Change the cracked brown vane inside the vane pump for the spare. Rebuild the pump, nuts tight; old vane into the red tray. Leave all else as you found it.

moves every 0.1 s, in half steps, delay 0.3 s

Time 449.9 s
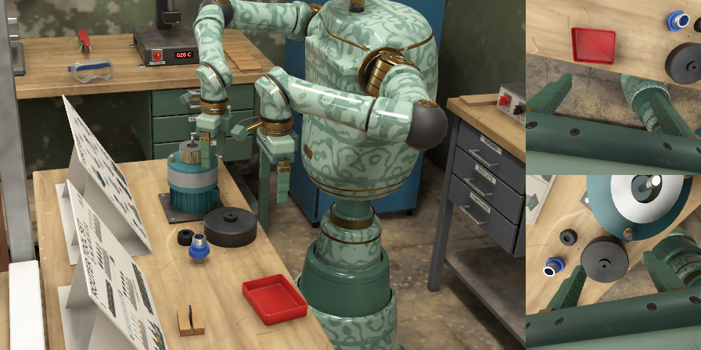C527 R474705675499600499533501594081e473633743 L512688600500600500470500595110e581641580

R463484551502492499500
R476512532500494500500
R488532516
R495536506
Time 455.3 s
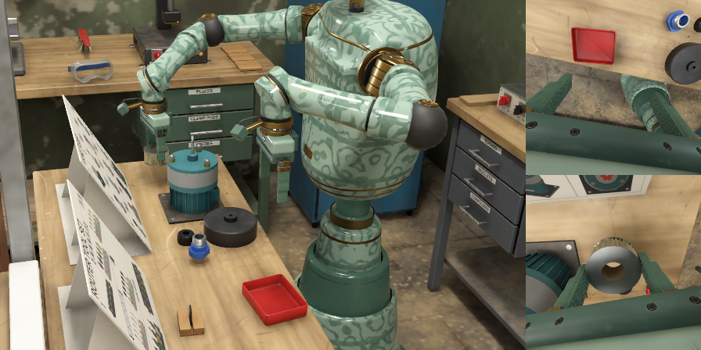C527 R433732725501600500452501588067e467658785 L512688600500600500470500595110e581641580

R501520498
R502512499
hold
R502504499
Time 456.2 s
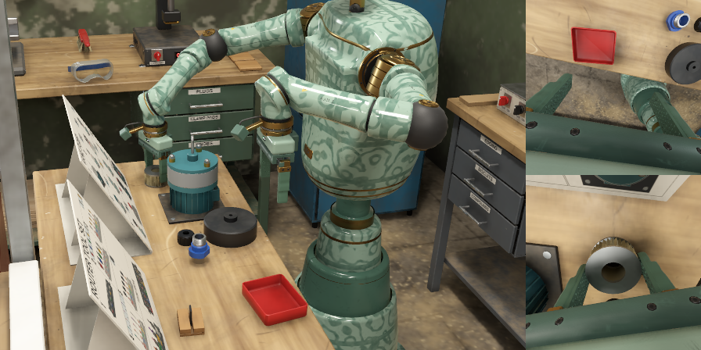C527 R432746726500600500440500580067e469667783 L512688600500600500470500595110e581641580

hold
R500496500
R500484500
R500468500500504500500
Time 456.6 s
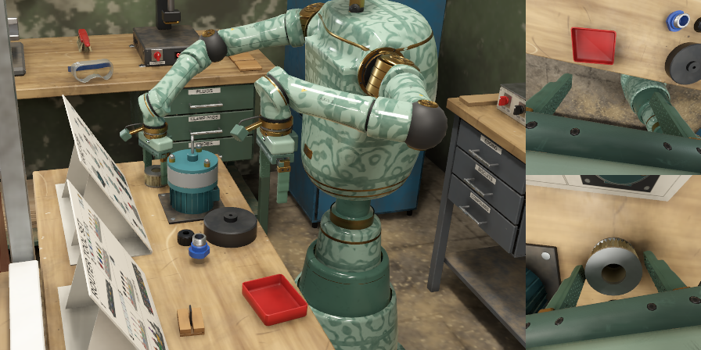C527 R432747726500600500440500580082e469667783 L512688600500600500470500595110e581641580

R503442495500520500500
R508420485499540498500
R513410467499558498500
R520414450500570500460
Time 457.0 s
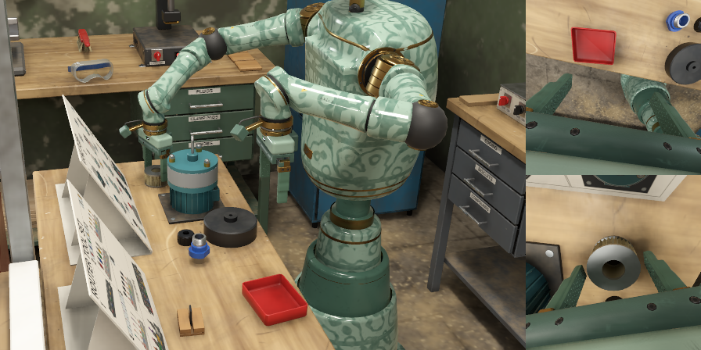C527 R432744725500600500441500581082e469666784 L512688600500600500470500595110e581641580

R528422433500578500460
R532432426501578498460e493438442
R536438418499578498477
R537446416500576500500
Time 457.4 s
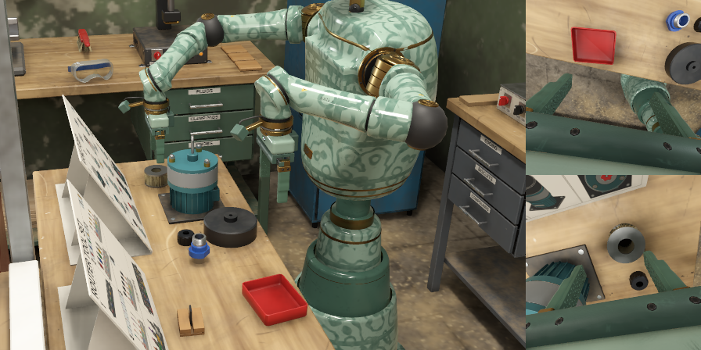C527 R435725718499600499479501598077e466654782 L512688600500600500470500595110e581641580

R536458418500572500500
R532470426500564500500
R522486447500546500500
R514498469500526500500
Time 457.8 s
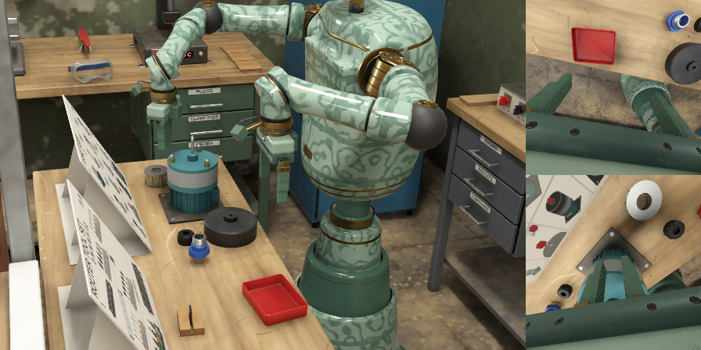C527 R443712701500600499537501593023e466642768 L512688600500600500470500595110e581641580

R507504488498512501500
hold
hold
hold
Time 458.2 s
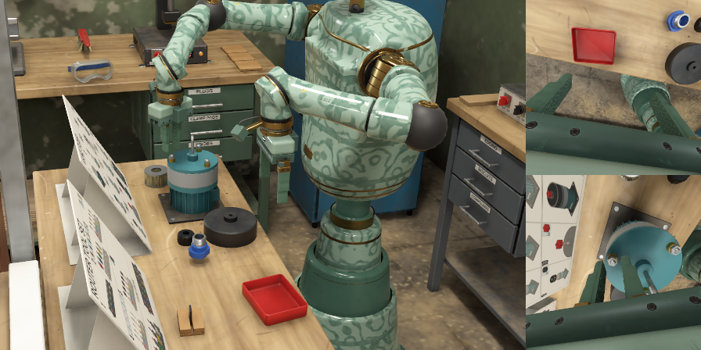C527 R448708688500600500567500574023e468637756 L512688600500600500470500595110e581641580

R502502499499486498500
R502506499501474498500
R501514502502474499500
R501518502500480500500
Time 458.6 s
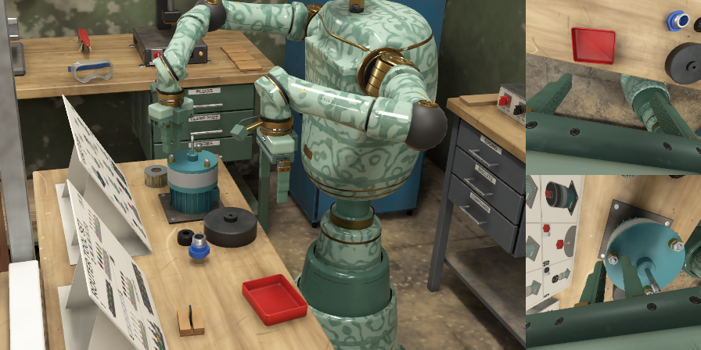C527 R448709688499600499569501573023e468637756 L512688600500600500470500595110e581641580

R500518500500488500500
R500514500
hold
hold
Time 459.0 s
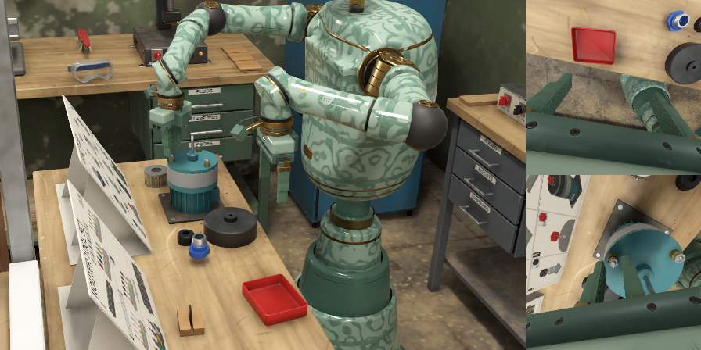C527 R448711688501600500555500584023e468641756 L512688600500600500470500595110e581641580

hold
R502500501498500501477
hold
R500500500
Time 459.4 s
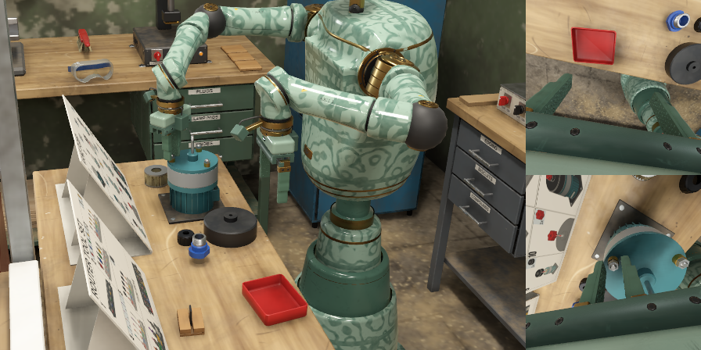C527 R448713688501600500553500585023e468642755 L512688600500600500470500595110e581641580

hold
R501500502500476500500
R502500501500434500500
R502500501500406500500
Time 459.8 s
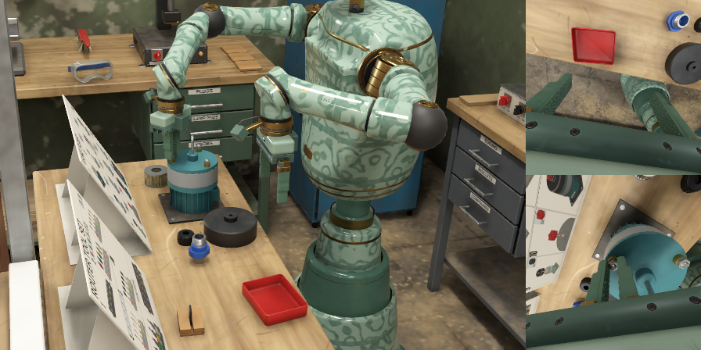C527 R448713688500600499553501585013e468642756 L512688600500600500470500595110e581641580

R500500500500396500500
R500500500500394500500
R500500500500396500500
R500500500500396500500
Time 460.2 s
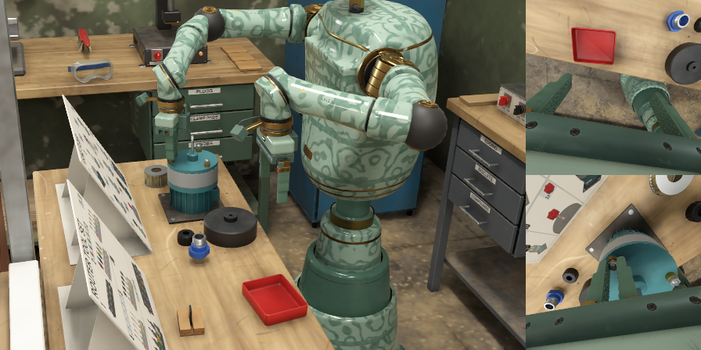C527 R448713688500600499513501599012e467645757 L512688600500600500470500595110e581641580

R500498500500396500500
R500498500498396501500
R500498500498396501500
R500498500500398500500
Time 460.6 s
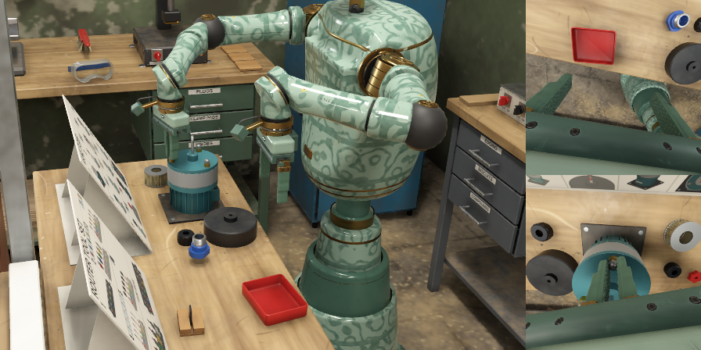C527 R448713688501600500437500578012e467651757 L512688600500600500470500595110e581641580

R500498500500396500500
R499498498498394501500
R501498498498396501500
R501498498498396501500
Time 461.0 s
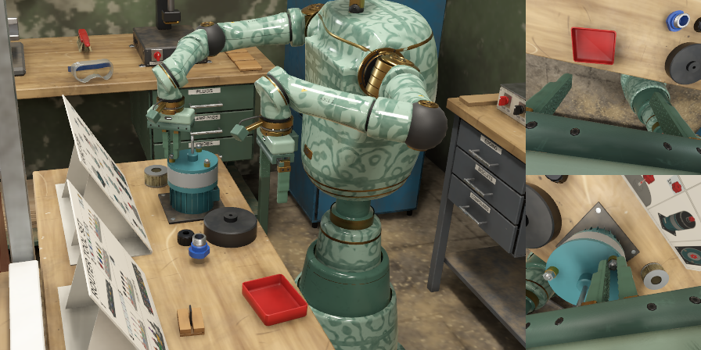C527 R448713688500600500400500510012e468656757 L512688600500600500470500595110e581641580

R501498498498396501500
R501498498498396501500
R502498499498396501500
R502498499498394501500
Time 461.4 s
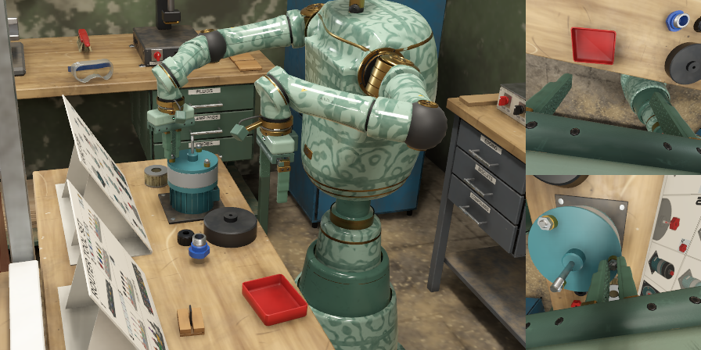C527 R448713688501600500424500435012e469661757 L512688600500600500470500595110e581641580

R501498498499394502500
R501498498499396502500
R501498498500396500500
R502498499500396500500
